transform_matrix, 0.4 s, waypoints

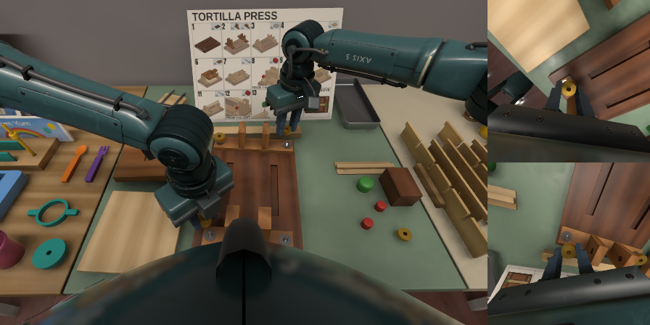R 549 -106 95, -1 1 -100, -44 90 1, 26. L 306 73 96, 0 1 -100, 66 -76 -1, 25. Base. Head 0 51. Camera 106 0 504, 63 0 -78, 0 -100 0
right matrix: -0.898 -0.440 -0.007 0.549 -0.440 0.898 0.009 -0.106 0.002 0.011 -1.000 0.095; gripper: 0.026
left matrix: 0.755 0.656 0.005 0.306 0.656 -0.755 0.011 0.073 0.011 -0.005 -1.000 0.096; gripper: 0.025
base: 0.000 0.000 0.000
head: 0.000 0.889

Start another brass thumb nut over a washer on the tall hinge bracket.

right matrix: -0.898 -0.440 -0.007 0.538 -0.440 0.898 0.000 -0.112 0.006 0.003 -1.000 0.080; gripper: 0.000
left matrix: 0.754 0.657 -0.004 0.293 0.657 -0.754 -0.004 0.067 -0.005 0.000 -1.000 0.081; gripper: 0.000
